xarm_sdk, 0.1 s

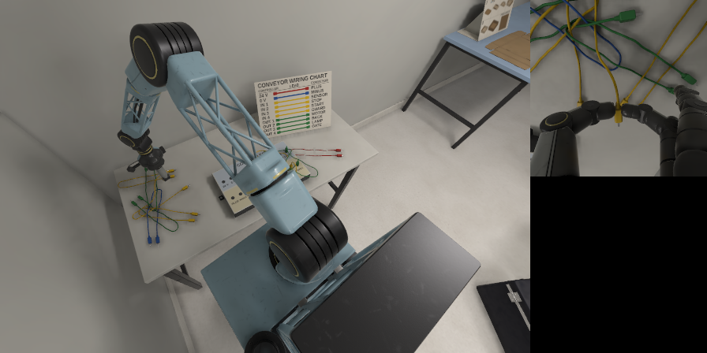R 749 203 68, -2 0 -100, 99 11 -2, 6, tips 0 -17 157, 30 99 175, 0 13 159, -30 100 174. Base. Head -37 58. Camera -5 162 969, 43 -32 -85, -60 -80 0
arm.set_servo_cartesian([749.4, 202.9, 68.5, -178.8, -0.4, 96.4])
arm.set_gripper_position(36)
arm.move_thumb(0.0, -16.6, 156.8)
arm.move_index(30.3, 99.2, 174.8)
arm.move_middle(0.0, 13.1, 159.1)
arm.move_ring(-30.3, 100.3, 173.9)
base.move(0.0, 0.0, 0.0)
head.move(-37.0, 57.8)

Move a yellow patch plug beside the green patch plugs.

arm.set_servo_cartesian([768.0, 218.4, 70.3, -179.1, -0.3, 110.4])
arm.set_gripper_position(0)
arm.move_thumb(0.0, -3.8, 149.5)
arm.move_index(30.3, 98.3, 175.3)
arm.move_middle(0.0, -8.6, 146.1)
arm.move_ring(-30.3, 96.9, 175.7)
